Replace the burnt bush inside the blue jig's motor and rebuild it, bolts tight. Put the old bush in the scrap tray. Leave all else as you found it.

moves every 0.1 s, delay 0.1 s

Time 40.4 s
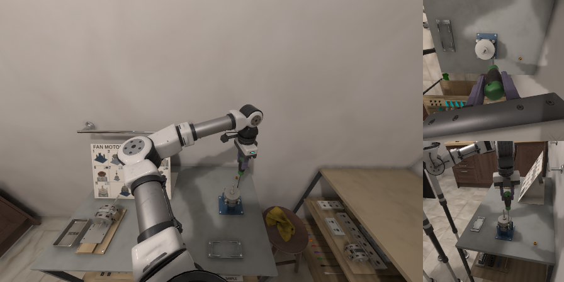C536 R535614359500600501487499599033e453568321

R500500499499562500500
R500500499500562500500e500499500
R500500499500562500500e498494498
R500500499500562500500
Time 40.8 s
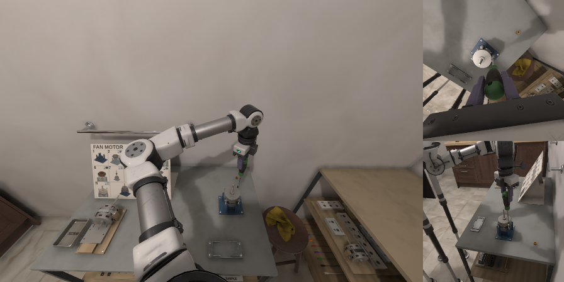C536 R535615358500600500570500572033e453571321

R500500499500562500500
R500500500500562500500e499502500
R499500499500562500500e499492498
R499500499500562500500
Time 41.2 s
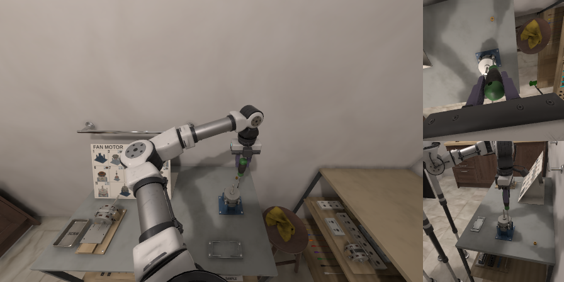C536 R535615358500600501600500501033e453572321

R499501500500562500500
R500503500500558500500
R500504500500537500500
R500505500500514500500
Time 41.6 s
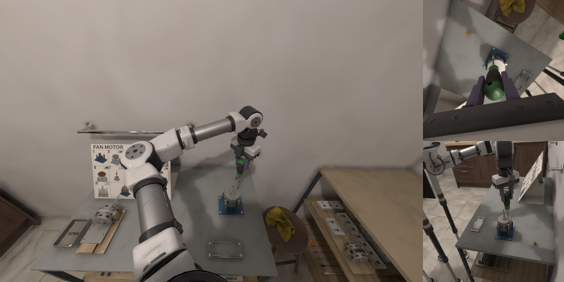C536 R535616358500600501559500419033e453573321

hold
hold
hold
R500501500500475500500
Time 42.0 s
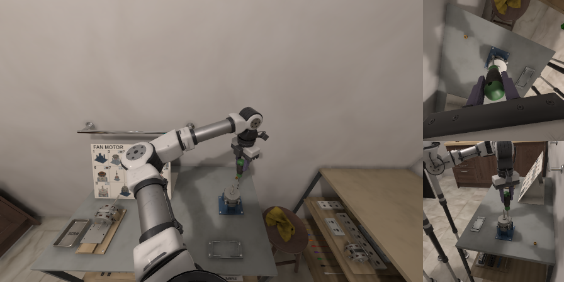C536 R535617358500600500555500416033e453574322

R501501501500450500500
R501501501500439500500
R501501501500438500500
R500501500501438500500
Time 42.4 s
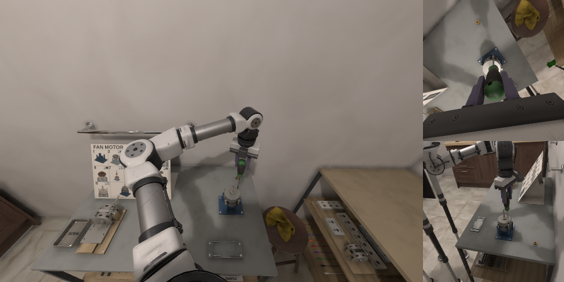C536 R535617358500600500595500469033e453571321

R500501501501438500500
R500501501501438500500
R500501501500438500500
R500501501500438500500
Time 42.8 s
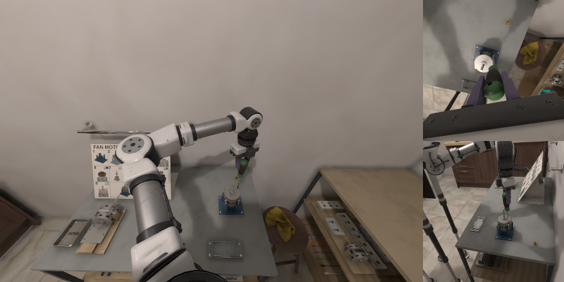C536 R535617358500600500583500555033e453567320

R500501501500438501500
R500501501500438501500
R499501501501438501500
R499502500501438500500
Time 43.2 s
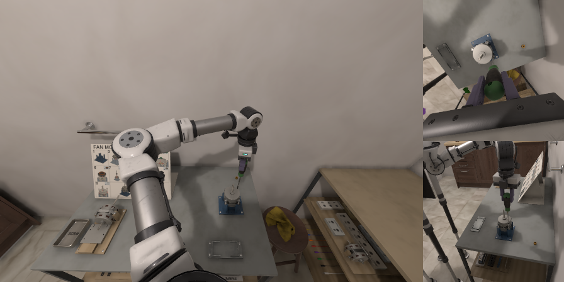C536 R535616359500600500509500600033e453561319

R499502500500438500500
R499502500500438501500e501493498
R499502500500438501500e500503501
R499502500500438501500
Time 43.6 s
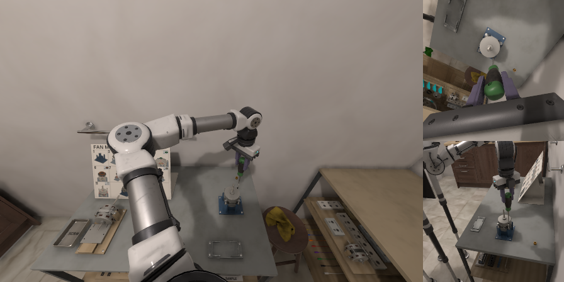C536 R535616359500600500427500569033e454556317

R499502500500438500500e499502500
R499502500500438500500e499501500
R499502499500438501500e500500500
R500502499500438501500e499502500
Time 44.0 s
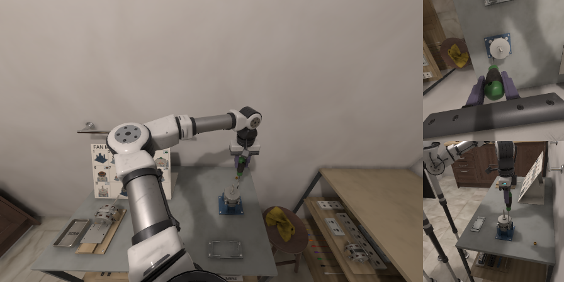C536 R535616359501600500401501486033e453556317

R500501499500442501500
R499497500500463500500
R499493500500490500500
R500493500500523500500
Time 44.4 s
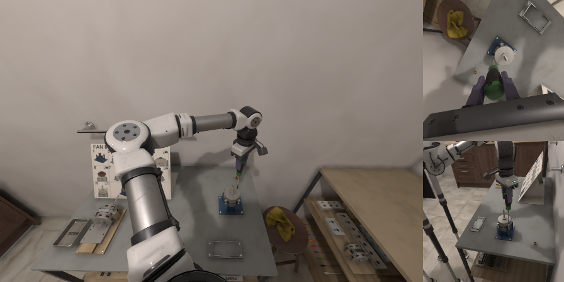C536 R534615358500600501430501428033e453554316

R501497501500548500500
R501500501500560500500
R500500501500562500500
R501500500500562500500
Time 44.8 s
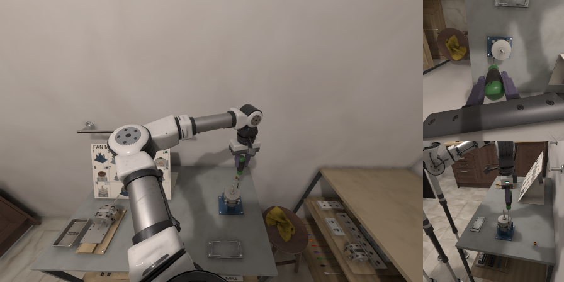C536 R535614359500600501401500488033e453558318

R501500500500562500500e499510503
R501500500500562500500
R501500500499562500500
R501500500499562500500
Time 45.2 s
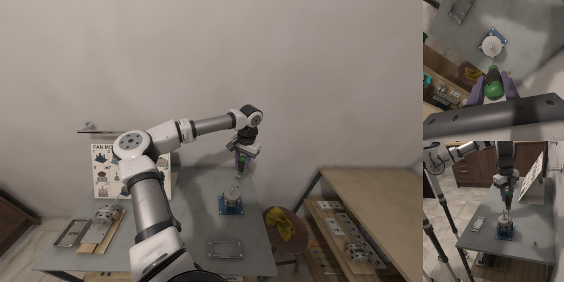C536 R535615359500600501429500570033e453563319

R501500500500562499500
R501500499500562499500
R500500499500561500500
R500499500500562500500
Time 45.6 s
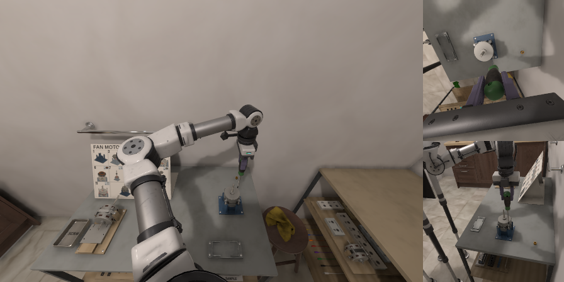C536 R535615359501600500510500599033e453568321

R500500499500562500500
R500500499500562500500e501503501
R500500499500562500500e500494499
R500499499500562500500
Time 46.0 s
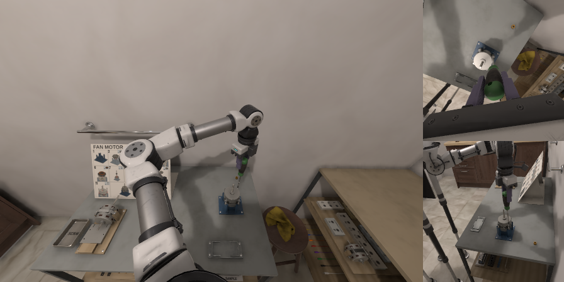C536 R535615358500600500577499563033e453571321

R500500499500562500500
R500501500500562500500
R499500500500562500500e498496498
R499501500500562500500e497493497
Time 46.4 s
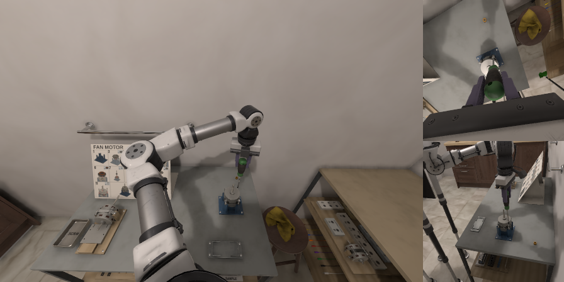C536 R535615358500600500595500468033e453573321

R499502499500557500500
R500505500500537500500
R500505500
R500503500
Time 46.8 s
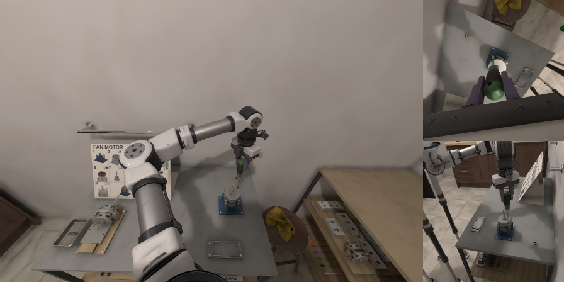C536 R535616358500600501555500417033e453572321

R500502500500500500500
hold
hold
R500502500500475500500
R501502501500450500500
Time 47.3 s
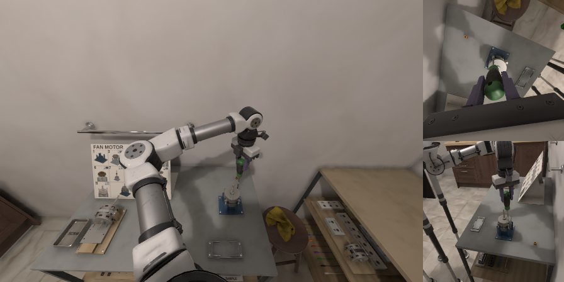C536 R535616358500600501555500416033e453572321

R501501501500438500500
R501501501500438500500
R500501501500438500500
R500501501500438500500
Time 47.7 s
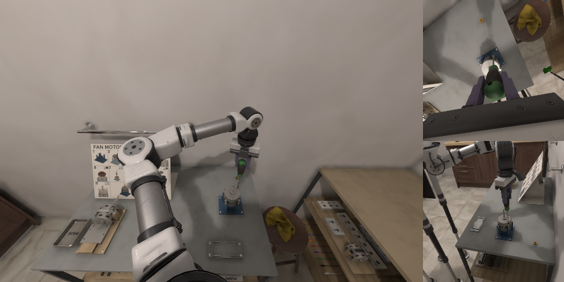C536 R535616358500600500598500480033e453568321

R500501501501438500500
R500501501501438500500
R500501501501438500500
R500501501500438500500
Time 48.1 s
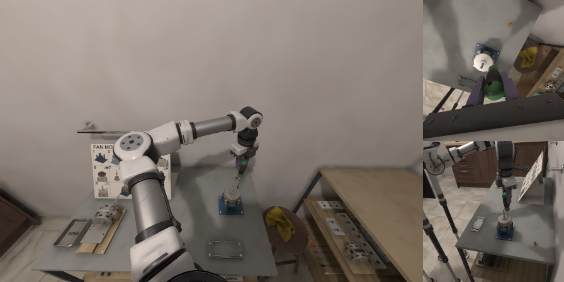C536 R535616358500600500577499564033e453563319

R500501501500438501500
R499501501500438501500
R499501501501438501500
R499501500501438500500e499498499
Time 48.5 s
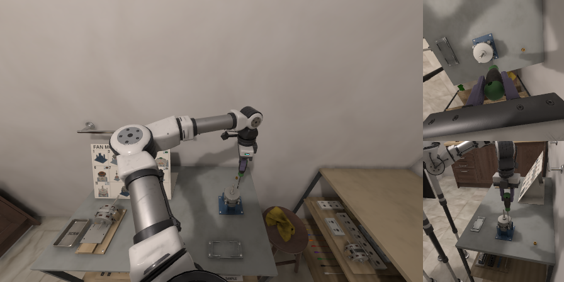C536 R535616359500600500498500600033e454557318

R499501500500438501500
R499501501500438500500e499499499
R499501500500438500500e498504500
R499501500500438501500
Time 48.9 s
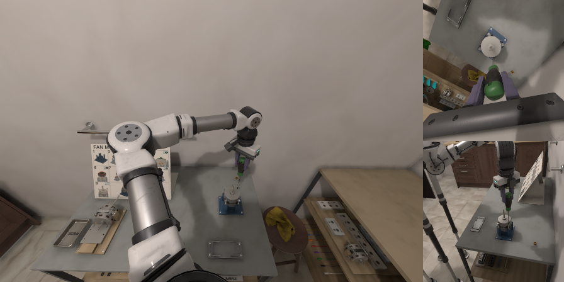C536 R535616359501600500420500560033e454555317

R499501500500438501500e499502500
R499501499500438501500e499502500
R499501499500438501500e500498499
R500501499500442501500e499503501
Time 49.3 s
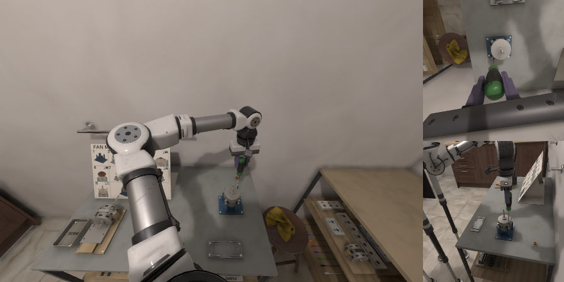C536 R535616359501600500403501475033e453556317

R500497500500463501500
R500493500500490500500
R500493500500523500500
R500496500500548500500
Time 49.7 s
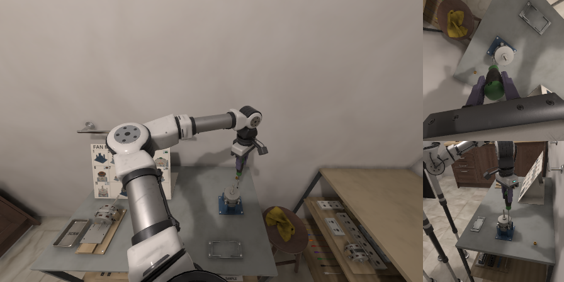C536 R535616358500600500430501428033e453556317

R500500501500560500500
R501500501500561500500
R501500500500562500500e500509503
R501499500500562500500
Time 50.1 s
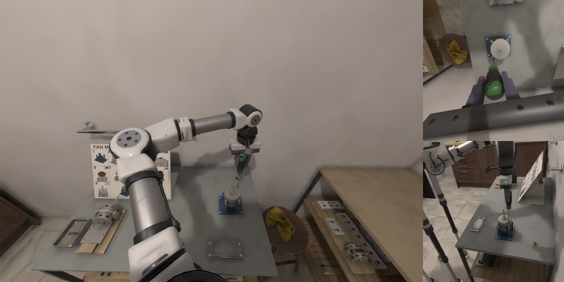C536 R535614359500600500400500499033e453561319

R501500500500562500500
R501500500500562500500
R501500500500562500500
R501500500499562500500
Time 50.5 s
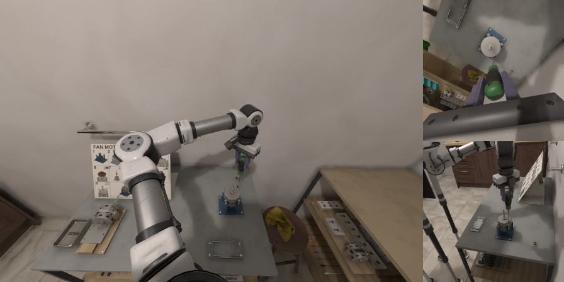C536 R535614359500600501437499577033e453565320

R500500500499562500500
R500500500500562499500
R500500499500562499500
R500500499500562500500e500501500
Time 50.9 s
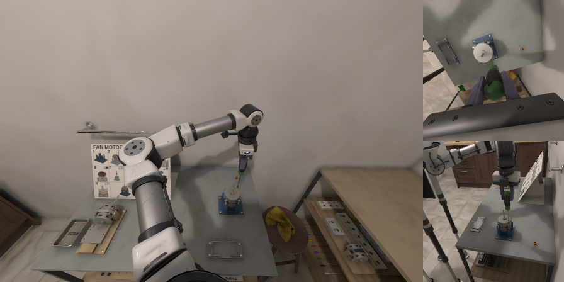C536 R535614359500600500521499598033e453570321

R501500499500562500500e500494499
R500500499500562500500
R500500499500562500500
R500500499500562500500e501504501
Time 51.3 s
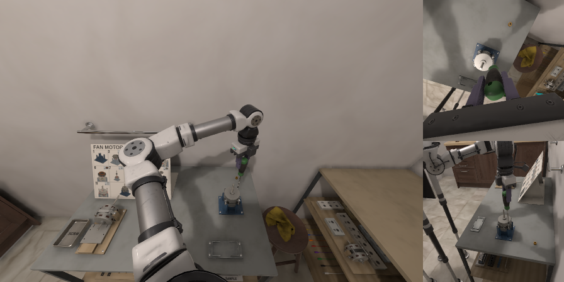C536 R535615358500600500590499544033e453570321

R499499500500561500500e499493498
R499500500500561500500
R499501500500562500500
R500504499500558500500
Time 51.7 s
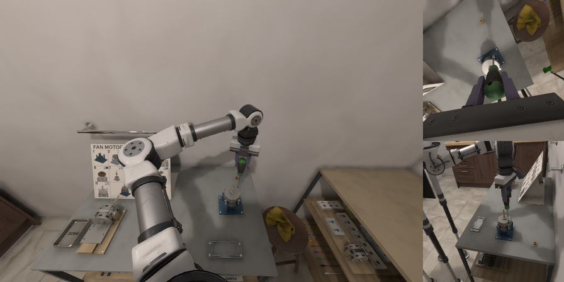C536 R535614358500600501591500458033e453570321

R500505500500537500500
R500505500500515500500
hold
hold
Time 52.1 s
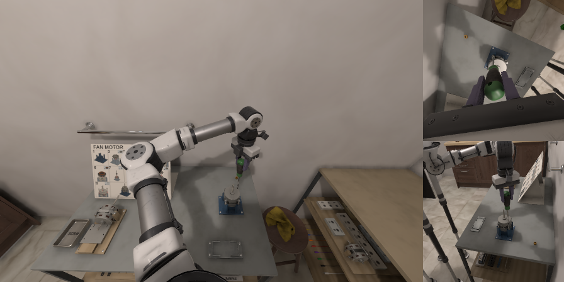C536 R535616358500600501555500416033e453574322

R500501500500475500500
R501501501500450500500
R501501501500438500500
R501501501500438500500
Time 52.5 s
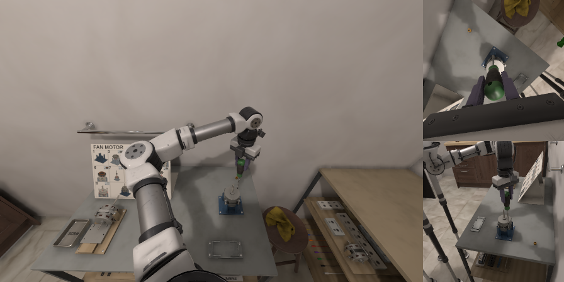C536 R535616358500600500580500439033e453572321

R500501500501438500500
R500501501501438500500
R500501501500438500500
R500501501500438500500
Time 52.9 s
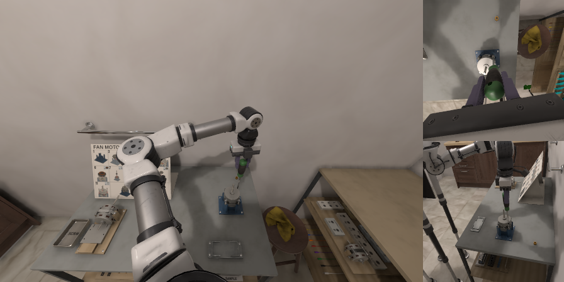C536 R535616358500600500597500525033e453568320

R500501501501438500500
R500501501501438501500
R500501501500438501500
R499501501500438500500
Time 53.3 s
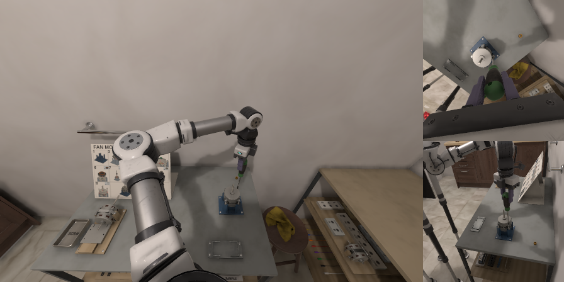C536 R535616359500600500541500591033e453562319

R499501501501438500500
R499501500501438501500
R499501500500438501500e501496499
R499501500500438501500e499501500
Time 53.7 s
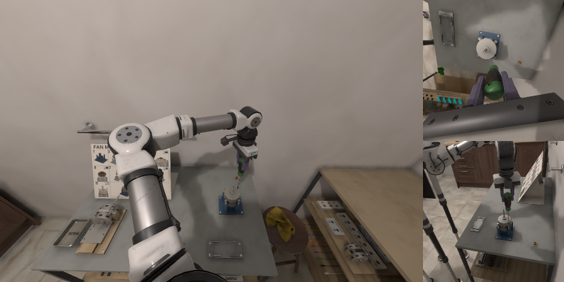C536 R535616359501600500454500589033e454556317

R499501500500438500500
R499501500500438501500e499502500
R499501500500438501500
R499501500500438501500e499502500
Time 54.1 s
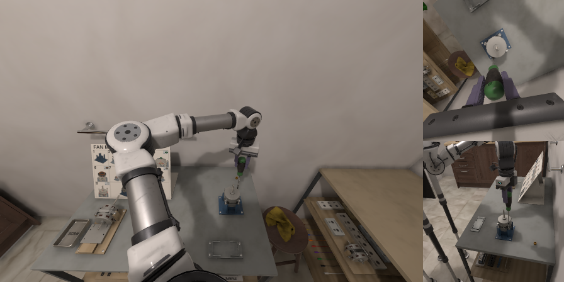C536 R535616359501600500402501520033e453556317

R499501499500438501500e499501500
R500501499500438501500
R500501500500439501500e500502501
R500501500500440501500
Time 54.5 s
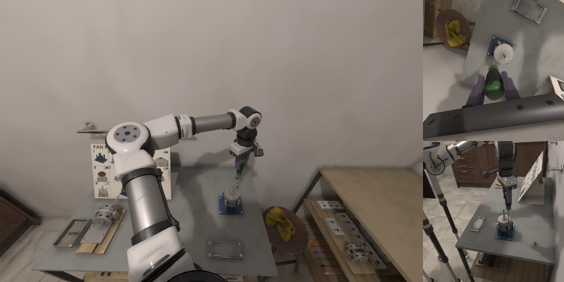C536 R535616358501600500424501435033e453555317

R500501499500441500500e501495498
R500501499500445500500
R500501499500465500500
R500501500500486500500
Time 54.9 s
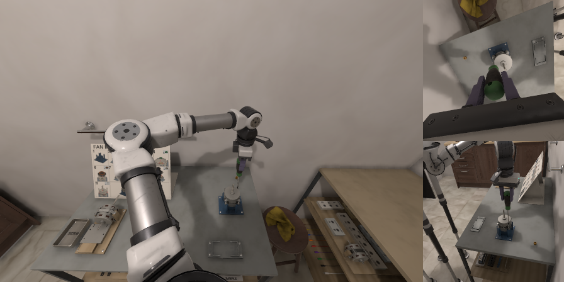C536 R535616358501600501497501400033e454553316

hold
hold
R500495500
R500490500500505501500
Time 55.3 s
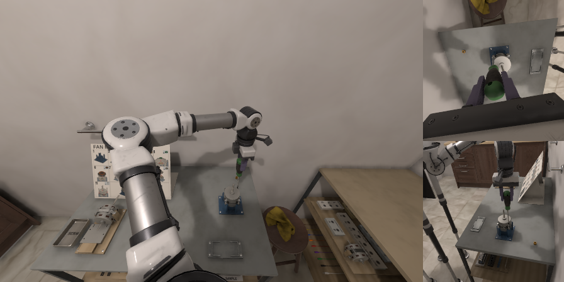C536 R535616358501600501510501401033e454551315

R500486501500525500500
R501487500500548500500
R501493500500560500500
R503498499500562500500
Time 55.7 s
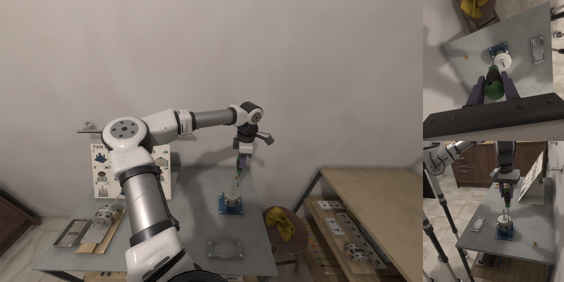C536 R535611358500600501476501403033e454552316

R505500497500562500500
R505500496500562500500e501519508
R506500494500562500500
R506500493500561500500
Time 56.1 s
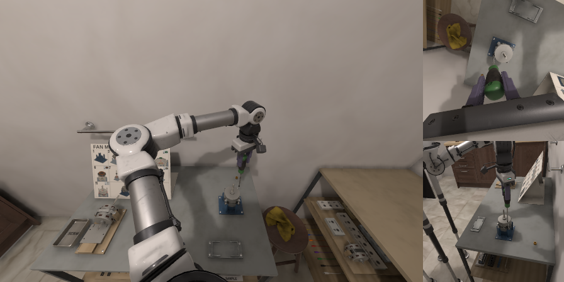C536 R536611357500600501409500459033e454559319

R506500491500561500500
R505500490499562500500
R503500489499562500500
R502500488500562500500
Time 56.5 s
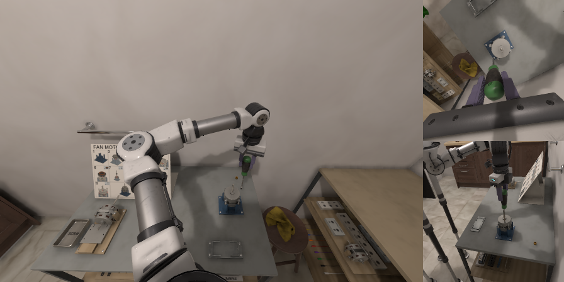C536 R538611354500600501411500545033e454565321

R500500487500562499500e496501498
R498500487499562500500e495499497
R496500489499561500500e495505498
R496501490500561500500e494499496
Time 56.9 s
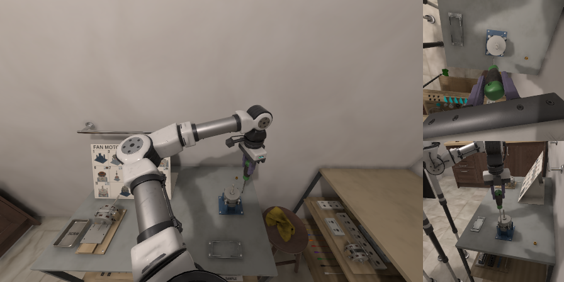C536 R538611348500600501480499598033e453567320

R495500491500562500500e493497495
R495499492500562500500e494503497
R495500493499562500500e494499496
R495501495499562500500e496498497
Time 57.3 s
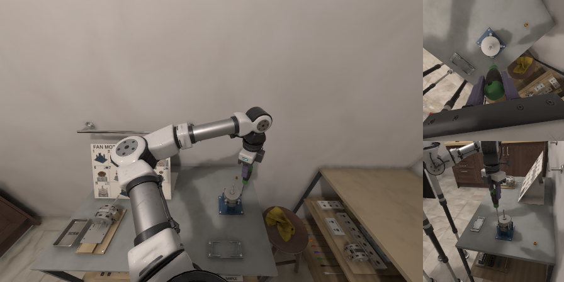C536 R537611345500600501555499584033e450568319

R496500497499562500500e497503499
R498501498500562500500e497499498
R498504499500562500500
R499507499500562500500e497511501
